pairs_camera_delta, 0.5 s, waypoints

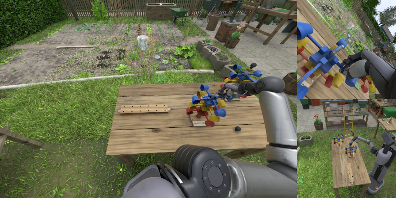R 412 -14 555, -1 62 79, -7 -79 61, 1, tips 13 32 104, 20 46 105, 6 46 105, -8 36 47. Base. Head -33 50. Camera 645, 0 -64 -77

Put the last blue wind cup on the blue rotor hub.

position x=+1 y=+6 z=+7 rotation rx=-0.3 ry=-1.3 rz=+1.8 grip=+2 thumb thumb_x=+0 thumb_y=-2 thumb_z=+0 index index_x=+0 index_y=+2 index_z=+0 middle middle_x=+0 middle_y=+2 middle_z=+0 ring ring_x=+0 ring_y=+0 ring_z=+0 | base forward=+0 left=+0 turn_left=+0.0 | head pan=+0.1 tilt=+0.0
